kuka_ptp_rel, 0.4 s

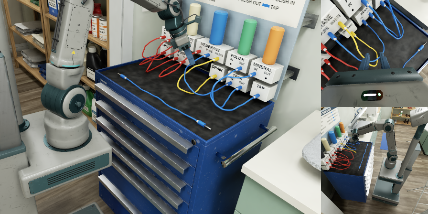R joints -22 10 -20 107 -23 42 53, 581 -29 154, 42 -29 -86, -58 -81 -1, 29. Torso joints 508. Base. Camera -207 -839 588, 54 67 -51, 81 -58 8

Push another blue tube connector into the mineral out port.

PTP_REL {A1 1.65, A2 -1.16, A3 -5.28, A4 6.38, A5 -5.30, A6 -0.85, A7 13.47}
